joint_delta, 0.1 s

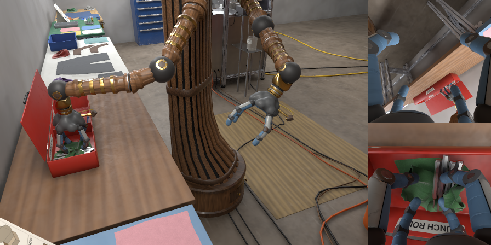R joints 89 48 65 63 -50 -87 -56, -294 -834 898, -10 9 -99, 4 -99 -9, 65, tips 0 -43 179, 43 0 179, 0 42 179, -42 0 179. L joints -49 59 -34 27 65 -75 -169, 407 -547 990, -44 -39 -81, 70 -72 -2, 160, tips 0 89 179, 90 0 179, 0 -90 179, -90 0 179. Torso joints 529. Base. Camera 643 -1505 1599, -41 76 -51, 89 46 -3

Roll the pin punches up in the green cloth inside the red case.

R500501500500500499500501t500500500i500500500m500501500 L500500500500500500500499t500500500i501500499m500501500r500500499 B500500500
